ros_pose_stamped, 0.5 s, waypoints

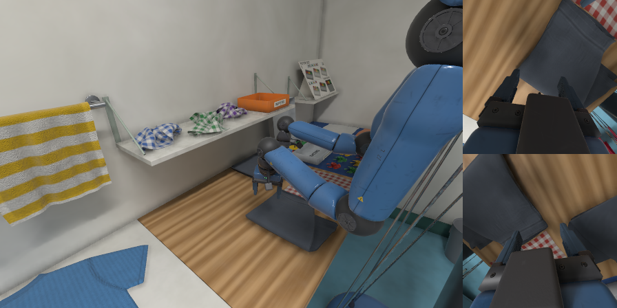R 544 -111 907, 4 20 -98, 92 -39 -4, 80. L 488 60 909, 16 -21 -96, -91 -42 -6, 80. Base. Camera 86 669 1408, 63 -66 -41, -74 -67 -6
right_pose: {position: {x: 0.5436, y: -0.1111, z: 0.9067}, orientation: {x: -0.830, y: -0.549, z: -0.070, w: 0.072}}
right_gripper: {position: 0.0796}
left_pose: {position: {x: 0.4884, y: 0.0597, z: 0.9092}, orientation: {x: 0.833, y: -0.537, z: 0.126, w: 0.044}}
left_gripper: {position: 0.0802}
base: {forward: 0.0000, left: 0.0000, turn_left: 0.000}

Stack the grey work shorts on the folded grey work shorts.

right_pose: {position: {x: 0.5195, y: -0.0484, z: 0.9089}, orientation: {x: -0.705, y: -0.701, z: -0.076, w: 0.074}}
right_gripper: {position: 0.0926}
left_pose: {position: {x: 0.5198, y: 0.0828, z: 0.9089}, orientation: {x: 0.704, y: -0.703, z: 0.070, w: 0.075}}
left_gripper: {position: 0.0932}
base: {forward: 0.0000, left: -0.0001, turn_left: 0.000}
